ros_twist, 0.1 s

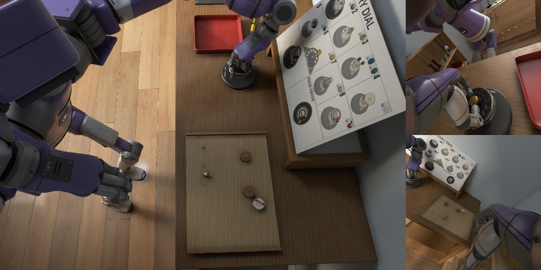R 311 -182 1202, 0 0 -100, 97 25 0, 96, tips 15 -12 123, 21 106 124, 4 106 125, -13 107 122. L 490 369 927, 0 0 -100, 64 77 0, 13, tips 18 -27 107, 18 -65 108, 6 -44 63, -10 -43 56. Base. Camera 531 -255 1732, -10 39 -92, 95 30 2

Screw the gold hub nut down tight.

right_twist: {linear: {x: 0.000, y: 0.000, z: 0.000}, angular: {x: 0.00, y: 0.00, z: 0.00}}
right_gripper: {position: 0.096}
right_thumb: {thumb_x: 0.000, thumb_y: 0.000, thumb_z: 0.000}
right_index: {index_x: 0.000, index_y: 0.000, index_z: 0.000}
right_middle: {middle_x: 0.000, middle_y: 0.000, middle_z: 0.000}
right_ring: {ring_x: 0.000, ring_y: 0.000, ring_z: 0.000}
left_twist: {linear: {x: 0.006, y: 0.016, z: -0.005}, angular: {x: 0.07, y: 0.03, z: 1.87}}
left_gripper: {position: 0.012}
left_thumb: {thumb_x: 0.000, thumb_y: 0.000, thumb_z: 0.000}
left_index: {index_x: 0.000, index_y: 0.000, index_z: 0.000}
left_middle: {middle_x: 0.000, middle_y: 0.012, middle_z: 0.005}
left_ring: {ring_x: 0.000, ring_y: 0.000, ring_z: 0.000}
cmd_vel: {linear: {x: 0.000, y: 0.000}, angular: {z: 0.00}}
